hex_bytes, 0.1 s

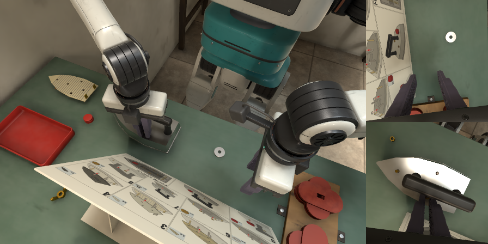R -86 526 285, 1 100 4, 98 0 -17, 9. L 167 466 141, -1 100 0, 40 0 92, 46. Base. Camera 580, 3 86 52, 100 -4 0

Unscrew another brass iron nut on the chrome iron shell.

7FE8058068018017F5CF1800800800800800800A47800800800
